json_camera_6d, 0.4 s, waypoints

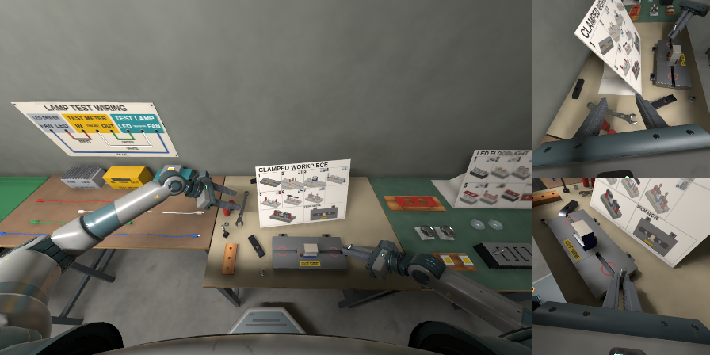R 330 297 727, -47 14 87, 71 -52 47, 9. L -133 96 756, 67 31 67, 31 71 -63, 65. Base. Head 0 48. Camera 794, 0 -67 -75
{"right": {"position": [0.330, 0.297, 0.727], "rotation": [-0.520, -0.842, -0.145, 0.714, -0.522, 0.467], "gripper": 0.009}, "left": {"position": [-0.133, 0.096, 0.756], "rotation": [0.672, -0.635, -0.381, 0.309, 0.708, -0.635], "gripper": 0.065}, "base": [0.000, 0.000, 0.000], "head": [-0.003, 0.838]}

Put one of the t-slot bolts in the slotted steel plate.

{"right": {"position": [0.288, 0.296, 0.726], "rotation": [-0.518, -0.843, -0.147, 0.714, -0.521, 0.467], "gripper": 0.001}, "left": {"position": [-0.133, 0.096, 0.756], "rotation": [0.670, -0.636, -0.382, 0.309, 0.707, -0.635], "gripper": 0.065}, "base": [0.000, 0.000, 0.000], "head": [-0.003, 0.838]}
